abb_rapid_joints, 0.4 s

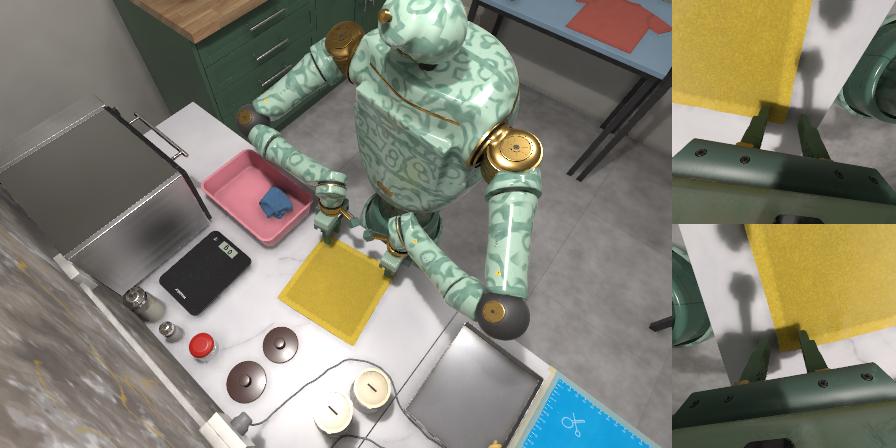R joints 71 24 -99 121 80 -98 26, 333 -32 30, 11 11 -99, 96 25 13, 40. L joints 84 41 -120 137 76 -89 56, 275 161 25, 3 1 -100, -97 -24 -3, 41. Torso joints 284. Base. Camera 683 367 1026, -33 -36 -87, -74 68 0
T_ROB_R: MoveAbsJ [71.1,23.7,-99.1,121.2,79.9,-98.5,26.3], vmax, fine, tool0;
T_ROB_R: g_MoveTo 40.3;
T_ROB_L: MoveAbsJ [84.0,41.1,-119.8,137.5,75.7,-89.0,55.6], vmax, fine, tool0;
T_ROB_L: g_MoveTo 41.2;
Set_torso [284.3];
Set_base [0.0,0.0,0.0];

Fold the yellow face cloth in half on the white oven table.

T_ROB_R: MoveAbsJ [69.1,23.4,-99.5,118.3,76.9,-96.2,23.6], vmax, fine, tool0;
T_ROB_R: g_MoveTo 34.1;
T_ROB_L: MoveAbsJ [81.7,40.6,-120.2,134.4,73.2,-87.3,53.8], vmax, fine, tool0;
T_ROB_L: g_MoveTo 34.7;
Set_base [0.0,-0.1,0.0];
